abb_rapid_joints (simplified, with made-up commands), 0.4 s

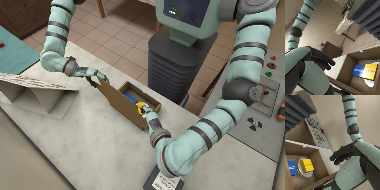R joints 86 48 -106 61 -31 90 27, 504 -144 188, -5 43 -90, -50 77 40, 57, tips 13 4 105, 18 74 106, 4 74 105. L joints 62 32 -37 50 158 -122 -62, 516 121 189, -8 -43 -90, 56 73 -40, 57, tips 13 -4 105, 18 -74 105, 3 -74 105. Torso joints 306. Base. Camera 660 216 684, -39 -31 -87, -59 80 -2
T_ROB_R: MoveAbsJ [86.4,48.5,-105.9,60.8,-31.0,90.5,26.9], v10, fine, tool0;
T_ROB_R: g_MoveTo 57.1;
T_ROB_R: Set_thumb [12.6,4.4,104.8];
T_ROB_R: Set_index [17.6,74.0,105.5];
T_ROB_R: Set_middle [3.6,74.2,105.4];
T_ROB_L: MoveAbsJ [61.9,32.0,-37.0,49.5,158.4,-121.8,-62.4], v10, fine, tool0;
T_ROB_L: g_MoveTo 57.3;
T_ROB_L: Set_thumb [12.6,-4.3,104.6];
T_ROB_L: Set_index [17.7,-74.1,105.4];
T_ROB_L: Set_middle [3.4,-74.3,105.0];
Set_torso [305.7];
Set_base [0.0,0.0,0.0];

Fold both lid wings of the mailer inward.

T_ROB_R: MoveAbsJ [84.5,54.2,-103.8,69.4,-22.4,77.0,35.8], v100, fine, tool0;
T_ROB_R: g_MoveTo 57.3;
T_ROB_R: Set_thumb [12.8,4.3,104.8];
T_ROB_R: Set_index [17.6,74.2,105.5];
T_ROB_R: Set_middle [3.6,74.9,105.2];
T_ROB_L: MoveAbsJ [54.3,33.7,-29.2,60.1,149.3,-110.2,-57.8], v150, fine, tool0;
T_ROB_L: Set_thumb [12.8,-4.9,104.6];
T_ROB_L: Set_index [17.6,-74.8,105.4];
T_ROB_L: Set_middle [3.4,-74.4,105.0];
Set_torso [306.7];
